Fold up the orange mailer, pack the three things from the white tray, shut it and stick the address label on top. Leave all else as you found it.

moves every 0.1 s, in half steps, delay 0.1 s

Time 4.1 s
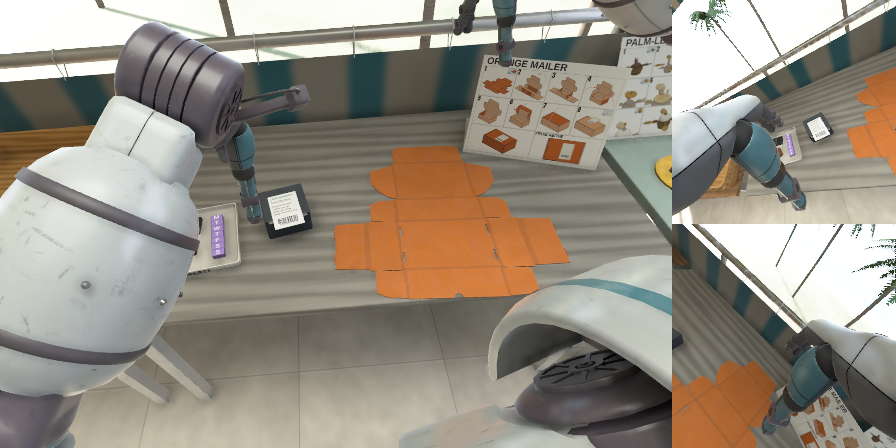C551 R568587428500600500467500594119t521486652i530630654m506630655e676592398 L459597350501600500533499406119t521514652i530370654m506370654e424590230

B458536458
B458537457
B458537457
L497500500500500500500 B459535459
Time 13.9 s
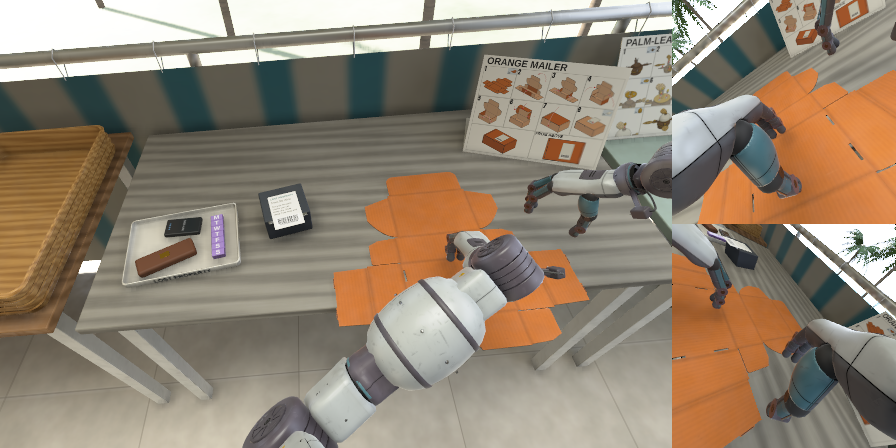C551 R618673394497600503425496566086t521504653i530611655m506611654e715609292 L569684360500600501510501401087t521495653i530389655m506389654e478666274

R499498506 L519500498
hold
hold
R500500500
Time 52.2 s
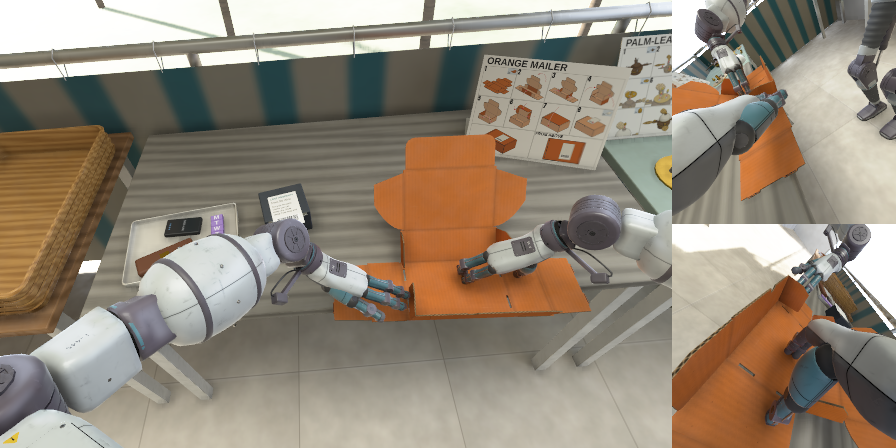C551 R582694365497598521400499494105t519496654i527621655m506622655e702626297 L500695349503600500400503509035t572372592i537323620m506310625e413600271

L560518550500530500500e555528584
Rt502498500 L564520549500528500500m499499498e561526584
L565522546500528500500m499498498e563526578
Rt502499500 L552520529500524500500m500501501
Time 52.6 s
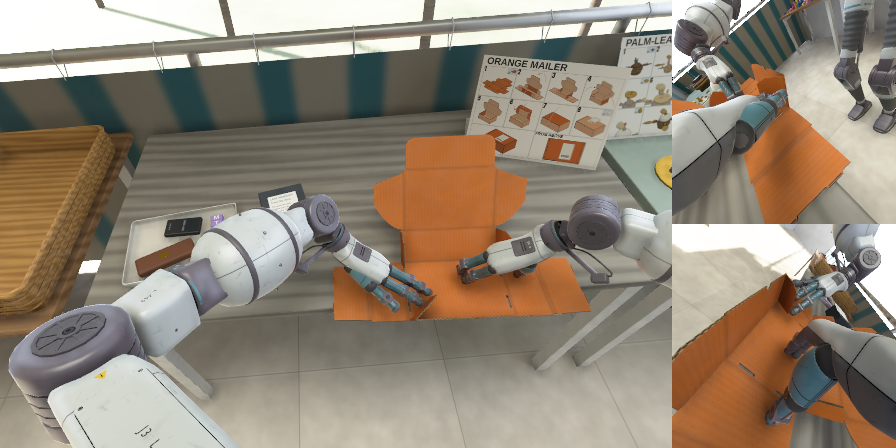C551 R582694365497598521400499494106t519495654i527621655m506623655e702626297 L513699360505600499405505531036t572372592i537323620m505308623e426606288

Rt502501500i502500500m500499500 L533514510500518500500
Rt502503500i502499500 L513508500
Rt502502500 L504504499500502500500i501499499m501501501
Ri502499501 L500502500
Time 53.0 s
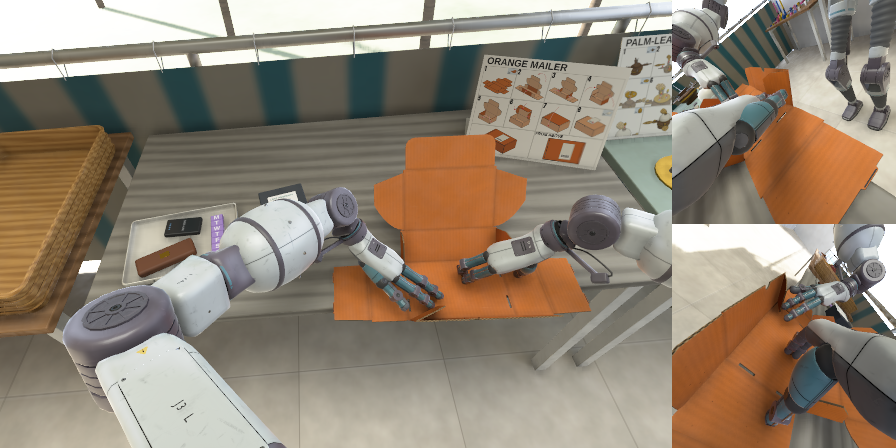C551 R582694365497598521400499494106t519495653i527622654m506622655e702626297 L518701361505600498408505539035t572372592i537323619m506310625e431608292

Rt502501501i502500501
Rt502500500
Ri502501500
Rt502500500
Li501500500
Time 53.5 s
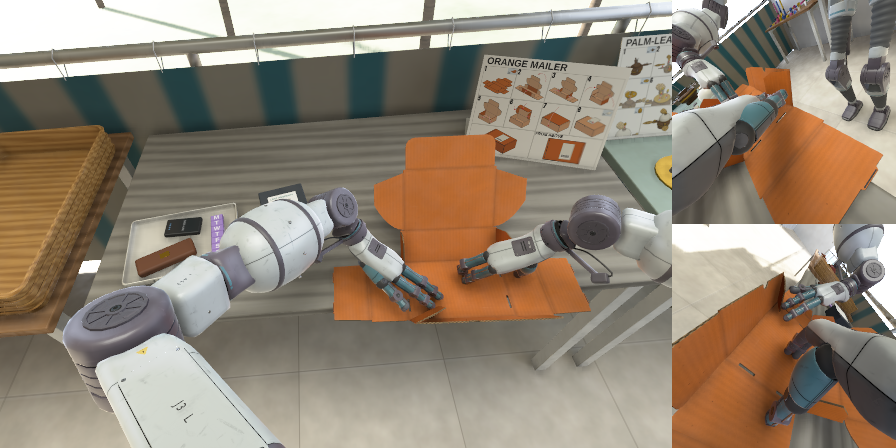C551 R582694365497598521400498494106t519495653i527621655m506622655e702626297 L518701361505600498408505539035t572372592i538322619m506311626e431608292

hold
Rt502499500 L501500502
Rm500501500 Li500501501
hold
L500502500
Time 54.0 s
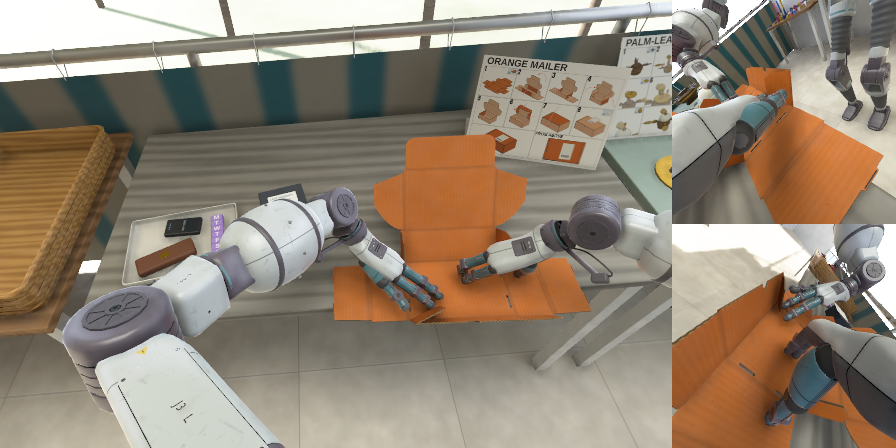C551 R582694365497598521400499494106t519495653i527621655m506623655e702626297 L518700361505600498408505539035t572372592i538323620m506311626e431608292

hold
L488498501500494503500
L466490501500478503500
L446484488501468502500
L434482462501468502500e436466425
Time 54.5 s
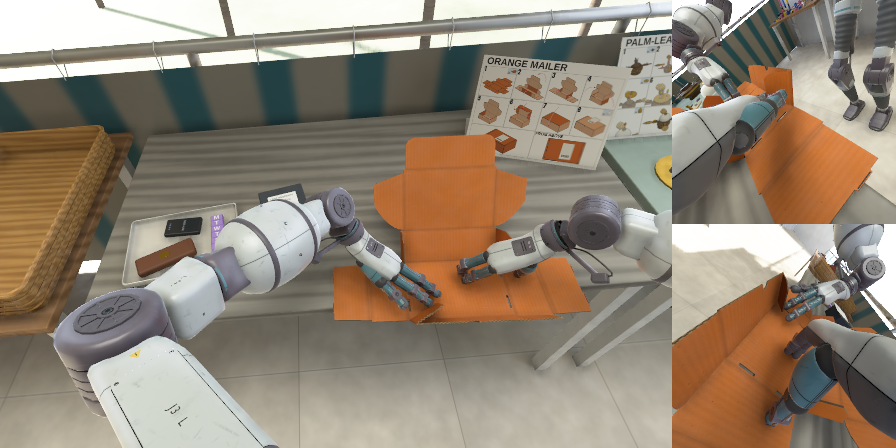C551 R582694365497598521400499494106t520495653i527621655m506623655e702626297 L513699360504600498404504529035t572372592i538323620m506311626e425606286

L432482446501470502500i500499500e434460415
L437482442501470502500e438460411
L438484444500470503500
L432478459500472507500i500500499
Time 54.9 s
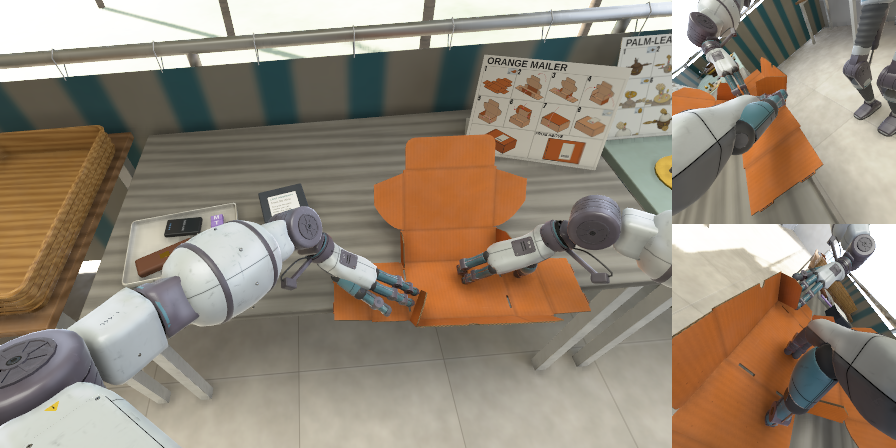C551 R582694365497598521400498494107t519495653i527621655m506623655e701626297 L499695349502600500400502505035t572372592i538322619m506311626e411597267

R500512500 L430470477502478509500i500501500
R499500506 L436454498508488507500
R499484508 L451440514512498503500
R498464507 L476426528520508500500
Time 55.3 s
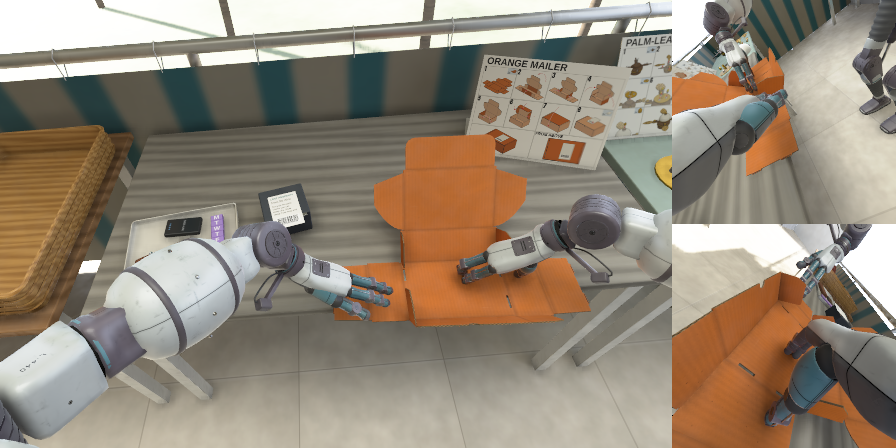C551 R582694366498598521400499494107t521495653i529622655m506623655e701625298 L484686346496600505400497492035t572372592i538323620m506311626e405589255

R502446499t500499500 L505426534523510498500e492474489
R508432487500500500500 L533440528519508498500e498482507
R517426480495500506500t500503500i500499500m500497500 L560456523513506500500
R527424482488502514500t500507500i500496500m500494500 L586472518
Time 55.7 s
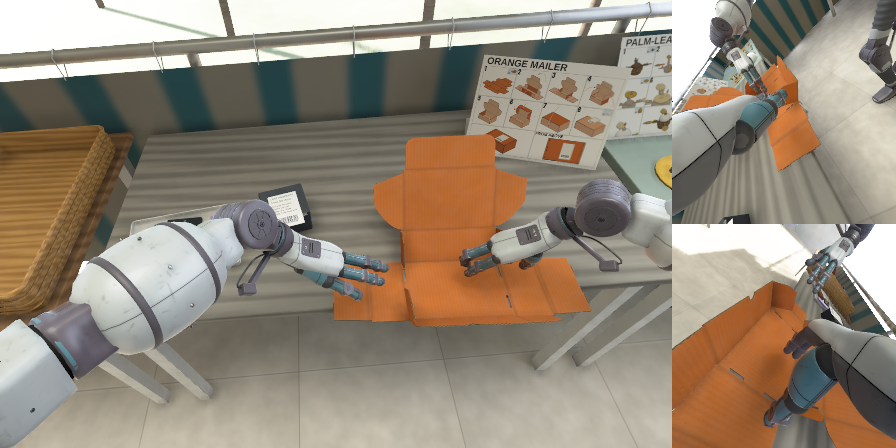C551 R583681364498598521400499494108t521494653i529622655m506623655e705620297 L487672353498598519400499497035t572372592i538323620m506311626e404586256

R538434487481504522500t500509500i500492500m500491500 L599482516501502502500
R549450488478504527500t500510500i500491500m500490500 L604488512500500503500e528512567
R560468493480500530500t500510500i501491499m500489500 L604488512500500503500e533510570
R570486500482498533500t500510500i501491500m500489500 L604486512500500503500e537512572
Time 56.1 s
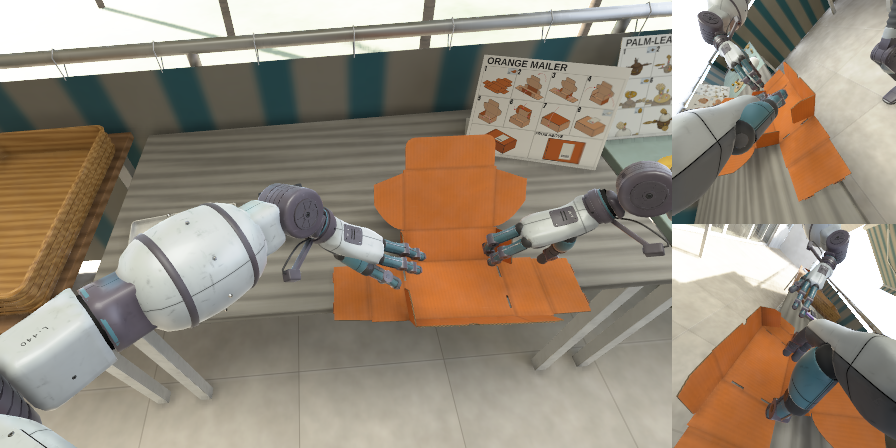C551 R591667360482598508402482497086t521505654i529612655m506611655e715615289 L509667356497598521400497498035t572372592i538323620m506311626e410588269

R578500504486496535500t500510500i500491500m500489500 L606486511500500503500e541514574
R581510504486496535500t500509500i500490500m500495500 L606488511500500503500e545514576
R579512506488498534500t500502500i500491500m500495500 L604486512501500502500e549512576
R573512508488500534500t500502500i500496500m500496500 L604486512501500502500e555510576
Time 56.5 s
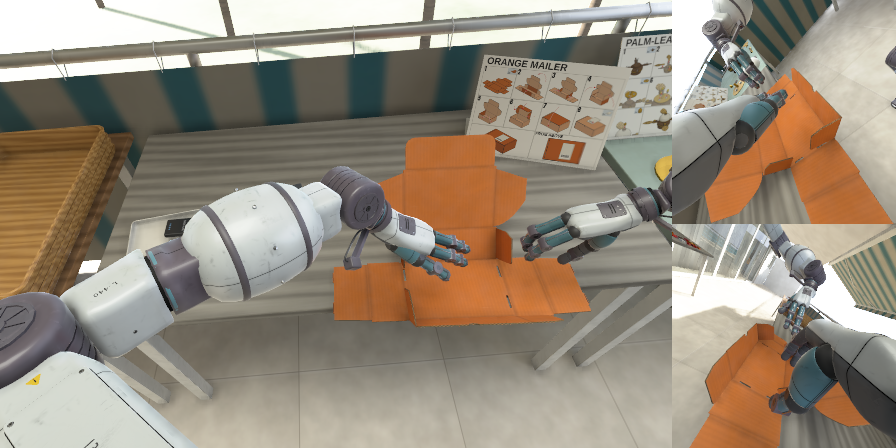C551 R606666360457590498410457497063t521517654i530600655m506600655e720617277 L531664358494598520400494498035t572372592i538323620m506311626e420591286

R560512507486504531500t500502500i500498500 L584490509501502502500
R546516508482510526500t500498500m500499500 L542494506
R532518506480514523500t500503499i500496499m500498499
R518516507477518520500t500501500i500499500m500499500
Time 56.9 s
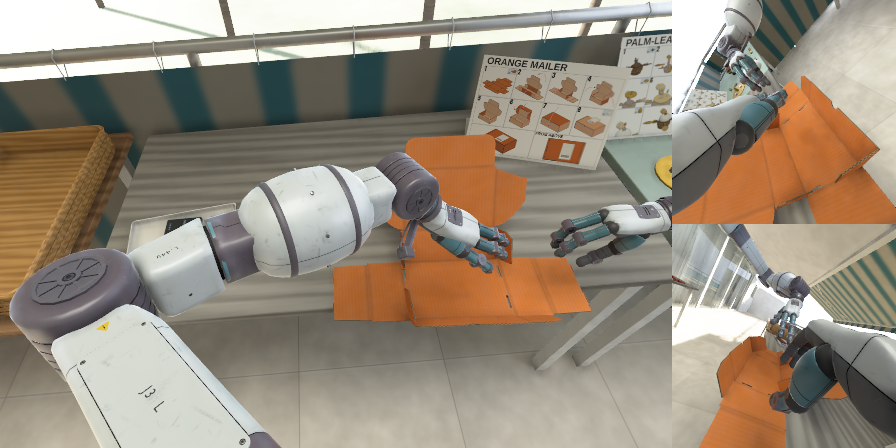C551 R617668362438578491421439508059t521517654i530597655m506597655e720622271 L546662360492598521400493498035t572372592i538323619m506311626e427592295

R509516506476520518500t500502500i500499500e492530476
R508516507475520516500t500501500i500501500e487540470
R506518508475522516500e485546466
R506518508475522516500i500501500e482546463
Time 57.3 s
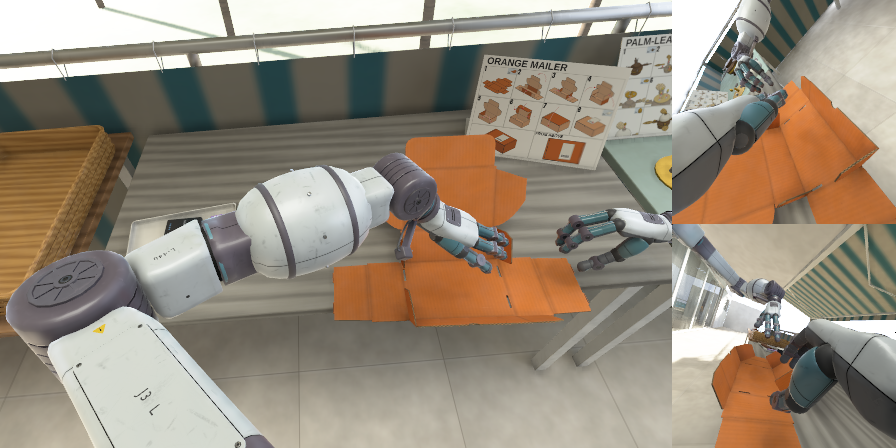C551 R619670363427567487433432530056t521519653i530595655m506596655e718630265 L545662360493598521400493499035t572372592i538323619m506311626e426592294

R505518506475522516500e481546462
R505514506476522518500e480546460
R505516504476522518500e478548457
R506516505476522515500e475546456
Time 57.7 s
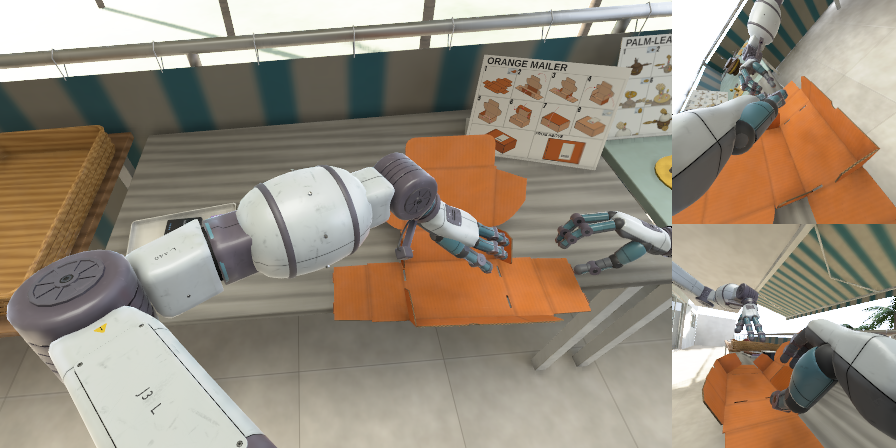C551 R620673365417554488449433553056t521520653i530596655m506596655e714640257 L545662360493598521400493499035t572372592i538323619m506311626e426592294

R506516505476520515500e475544456
R504518505475522516500e472544456
R500518507475522516500e470544457
R497514510475520516500e471540464
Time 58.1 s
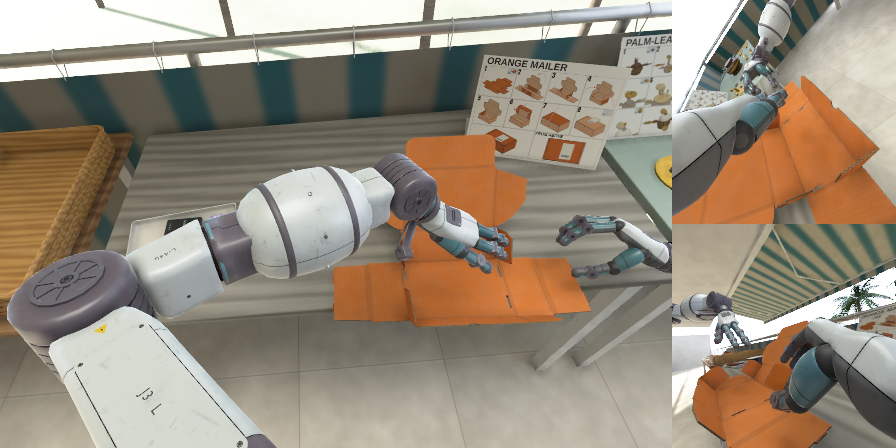C551 R621676366410542493466440572056t521520653i530596655m506596655e708649247 L545662360493598521400493499035t572372592i538323619m506311626e426592294

R492518513472518513500e470536473
R486520521470516510500e471530484 L500500500
R479522526469514508500e475522496
R474526529468512507500e483514508
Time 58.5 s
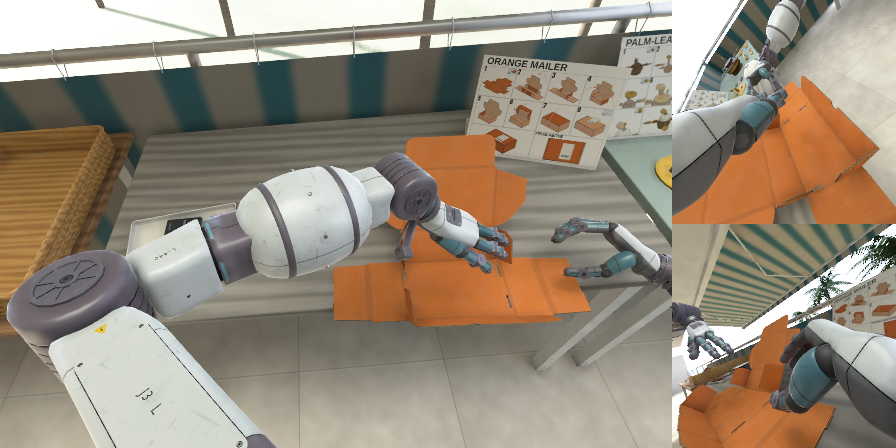C551 R618679370405532497482455587056t521520653i530596655m506596655e702655244 L545662360493598521400493499035t572372592i538323619m506311626e426592294

R472522533468512507500e496500521
R471522534466512505500
R469522536466510505500
R469522536466510505500
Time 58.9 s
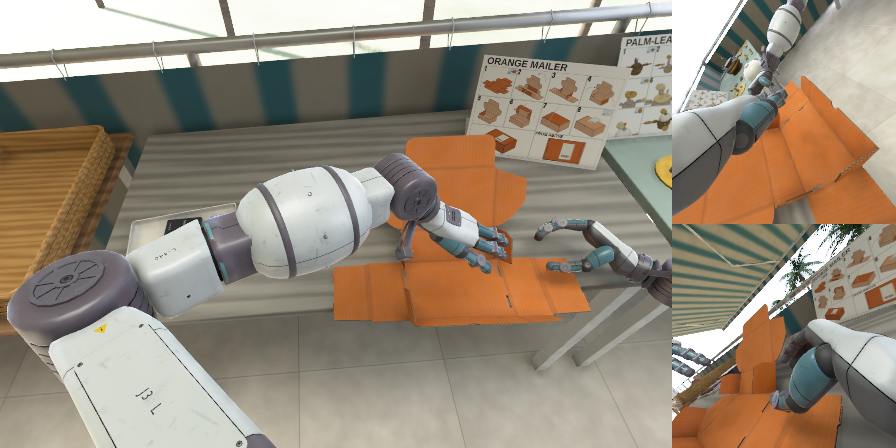C551 R612684377404526497491478597056t521520653i530596655m506596655e701654251 L545662360493598521400493499035t572372592i538323619m506311626e426592294

R470522537466510505500
R470520537465512504500
R477516530472510503500
R488508514486504501500
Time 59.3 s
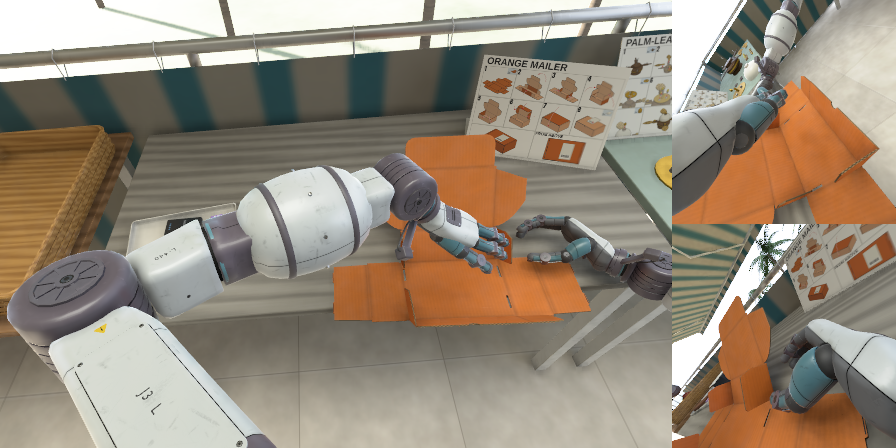C551 R605689386402521498499503600056t521520653i530596655m506596655e703650260 L545662360493598521400493499035t572372592i538323619m506311626e426592294

R497504502
hold
hold
hold
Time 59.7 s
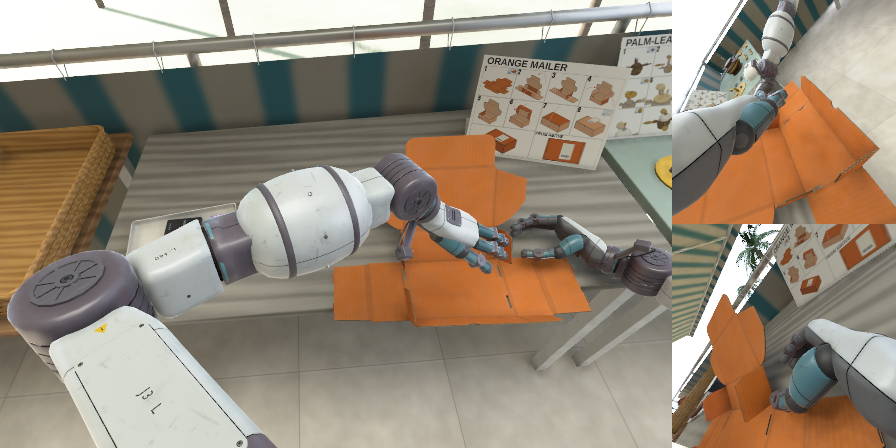C551 R604689386402521498499507600056t521520653i530596655m506596655e703649262 L545662360493598521400493499035t572372592i538323619m506311626e426592294

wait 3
Lt503502501i500501502
Lt518516511i498510512m500507507
Lt527551533i495527524m500520517
Lt505586552i493538528m499536523
